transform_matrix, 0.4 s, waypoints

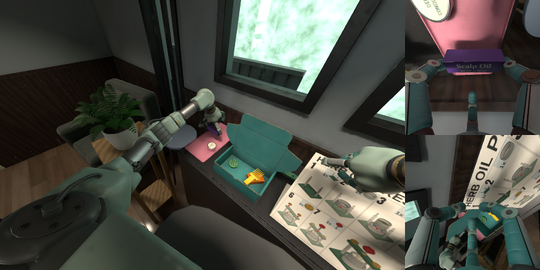R 468 -198 290, 64 9 -77, -73 40 -55, 30, tips 0 -23 147, 20 11 146, -20 11 146. L 714 255 97, 41 -16 -90, -10 97 -22, 97, tips 0 64 147, 49 -30 146, -42 -24 147. Base. Head 27 42. Camera 101 38 608, 65 34 -68, 46 -89 0
right matrix: -0.257 -0.728 0.635 0.468 -0.911 0.402 0.093 -0.198 -0.323 -0.555 -0.767 0.290; gripper: 0.030; thumb: 0.000 -0.023 0.147; index: 0.020 0.011 0.146; middle: -0.020 0.011 0.146
left matrix: -0.908 -0.104 0.405 0.714 -0.183 0.970 -0.161 0.255 -0.376 -0.220 -0.900 0.097; gripper: 0.097; thumb: 0.000 0.064 0.147; index: 0.049 -0.030 0.146; middle: -0.042 -0.024 0.147
base: 0.000 0.000 0.000
head: 0.478 0.739

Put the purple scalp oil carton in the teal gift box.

right matrix: -0.257 -0.729 0.635 0.468 -0.911 0.402 0.092 -0.198 -0.322 -0.555 -0.767 0.291; thumb: 0.000 -0.023 0.146; index: 0.020 0.012 0.146
left matrix: -0.906 0.186 0.380 0.696 0.073 0.954 -0.291 0.257 -0.416 -0.236 -0.878 0.210; gripper: 0.079; thumb: 0.000 0.057 0.147; index: 0.043 -0.022 0.146; middle: -0.041 -0.024 0.146
